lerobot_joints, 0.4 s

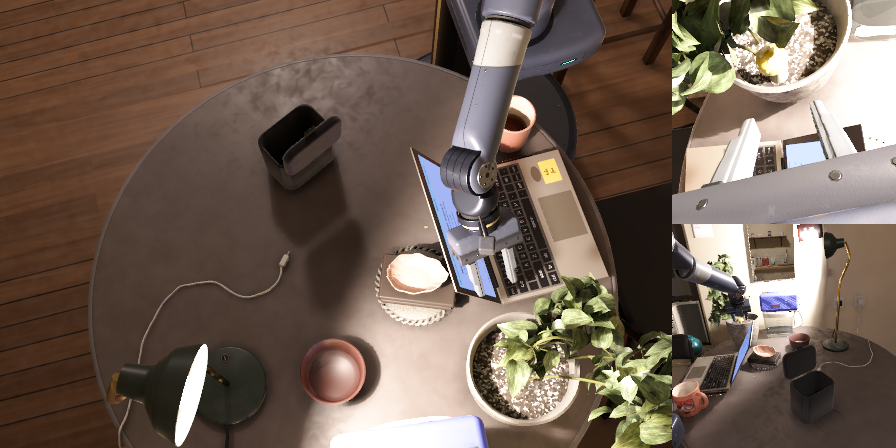R joints 31 42 73 38 40 -65, 636 -246 224, 61 10 -79, 15 -99 0, 50. Torso joints 464. Camera 942 -511 1450, -36 2 -93, 24 97 -7
{"j1.pos": 31.3, "j2.pos": 42.5, "j3.pos": 73.0, "j4.pos": 38.4, "j5.pos": 40.3, "j6.pos": -64.7, "grip.pos": 45, "t1.pos": 464.3}

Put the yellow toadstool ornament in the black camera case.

{"j1.pos": 30.5, "j2.pos": 44.2, "j3.pos": 70.9, "j4.pos": 37.8, "j5.pos": 40.2, "j6.pos": -63.4, "grip.pos": 45, "t1.pos": 464.2}
